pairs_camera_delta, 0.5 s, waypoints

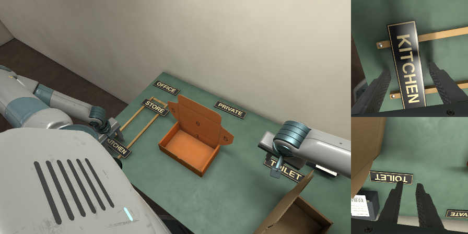R 354 156 739, 24 40 88, -76 -49 43, 26. L -308 149 1065, 10 58 81, 61 -68 42, 76. Base. Camera 946, -9 -57 -81

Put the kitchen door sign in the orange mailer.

R: position x=+0 y=+0 z=+0 rotation rx=+0.0 ry=+0.1 rz=-0.1 | L: position x=+0 y=+0 z=+0 rotation rx=-0.1 ry=+0.0 rz=+0.0 grip=-36 | base forward=+0 left=+0 turn_left=+0.0
